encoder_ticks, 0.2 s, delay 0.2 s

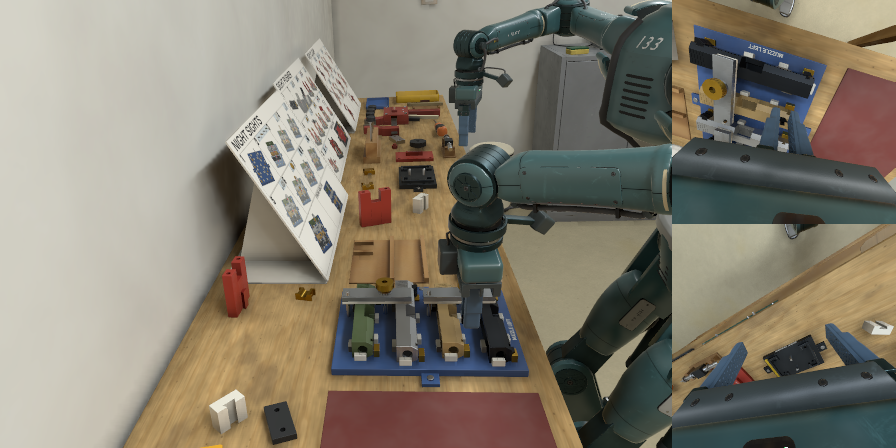R joints 116 71 -119 117 -85 83 -129, 390 -330 123, 0 0 -100, 15 99 0, 110. L joints 101 84 -110 112 -87 76 -143, 377 383 72, 2 -13 -99, -16 98 -13, 13. Torso joints 415. Base. Camera 387 1065 510, 22 -89 -41, -98 -21 -6
3363,2861,697,3374,1080,2988,583,110,3192,3000,791,3326,1063,2908,420,13,415,0,0,2048

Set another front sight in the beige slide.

3363,2861,697,3374,1080,2989,583,110,3159,3000,776,3312,1050,2862,380,10,415,0,0,2048
